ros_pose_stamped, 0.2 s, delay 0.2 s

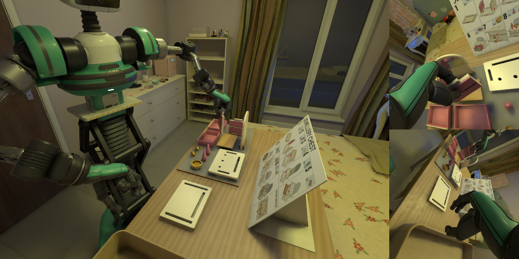R 478 -244 186, 40 11 -91, -11 99 7, 40, tips 15 19 124, 24 74 125, 6 74 125, -10 40 66, -22 39 60. L 403 362 198, 0 1 -100, -80 -60 -1, 6, tips 15 -35 124, 23 -56 126, 6 -55 125, -10 -43 56, -22 -42 51. Base. Camera 840 -406 575, -55 69 -46, 78 62 -1
right_pose: {position: {x: 0.4780, y: -0.2444, z: 0.1863}, orientation: {x: -0.049, y: 0.976, z: 0.044, w: 0.206}}
right_gripper: {position: 0.0402}
right_thumb: {thumb_x: 0.0149, thumb_y: 0.0192, thumb_z: 0.1242}
right_index: {index_x: 0.0236, index_y: 0.0744, index_z: 0.1255}
right_middle: {middle_x: 0.0061, middle_y: 0.0744, middle_z: 0.1252}
right_ring: {ring_x: -0.0097, ring_y: 0.0400, ring_z: 0.0662}
right_little: {little_x: -0.0216, little_y: 0.0391, little_z: 0.0596}
left_pose: {position: {x: 0.4027, y: 0.3624, z: 0.1979}, orientation: {x: -0.895, y: 0.447, z: 0.002, w: 0.005}}
left_gripper: {position: 0.0056}
left_thumb: {thumb_x: 0.0154, thumb_y: -0.0346, thumb_z: 0.1241}
left_index: {index_x: 0.0227, index_y: -0.0557, index_z: 0.1255}
left_middle: {middle_x: 0.0058, middle_y: -0.0547, middle_z: 0.1254}
left_ring: {ring_x: -0.0100, ring_y: -0.0427, ring_z: 0.0559}
left_little: {little_x: -0.0218, little_y: -0.0418, little_z: 0.0507}
base: {forward: 0.0000, left: 0.0000, turn_left: 0.000}

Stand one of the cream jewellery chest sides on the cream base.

right_pose: {position: {x: 0.4779, y: -0.2445, z: 0.1863}, orientation: {x: -0.049, y: 0.976, z: 0.044, w: 0.206}}
right_gripper: {position: 0.0400}
right_thumb: {thumb_x: 0.0153, thumb_y: 0.0192, thumb_z: 0.1241}
right_index: {index_x: 0.0235, index_y: 0.0745, index_z: 0.1255}
right_middle: {middle_x: 0.0060, middle_y: 0.0739, middle_z: 0.1254}
right_ring: {ring_x: -0.0097, ring_y: 0.0400, ring_z: 0.0668}
right_little: {little_x: -0.0205, little_y: 0.0387, little_z: 0.0596}
left_pose: {position: {x: 0.4251, y: 0.2824, z: 0.1941}, orientation: {x: -0.811, y: 0.586, z: -0.001, w: 0.006}}
left_gripper: {position: 0.0000}
left_thumb: {thumb_x: 0.0156, thumb_y: -0.0666, thumb_z: 0.1091}
left_index: {index_x: 0.0202, index_y: -0.0399, index_z: 0.1186}
left_middle: {middle_x: 0.0052, middle_y: -0.0373, middle_z: 0.1153}
left_ring: {ring_x: -0.0102, ring_y: -0.0430, ring_z: 0.0557}
left_little: {little_x: -0.0212, little_y: -0.0414, little_z: 0.0511}
base: {forward: 0.0000, left: -0.0001, turn_left: 0.000}
